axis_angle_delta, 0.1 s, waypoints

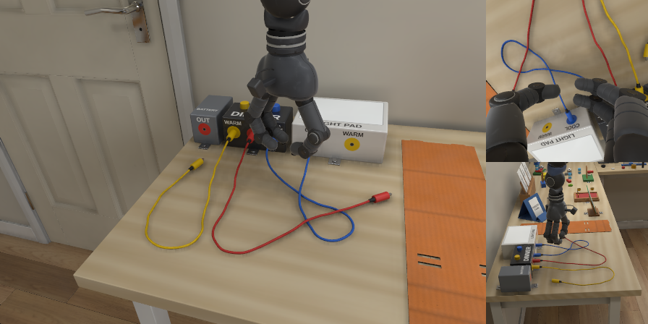R 788 -48 839, -1 -1 -100, 25 97 -1, 22, tips 0 -23 159, 15 22 160, -15 22 160. Camera 269 -295 1191, 70 46 -55, 51 -86 -7

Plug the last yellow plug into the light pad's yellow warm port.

position: -0.9 7.1 -0.3; rotation: 0.04 0.02 1.00 2.6; gripper: 2.3; thumb: 0.0 0.0 0.0; index: 0.0 0.0 0.0; middle: 0.0 0.0 0.0
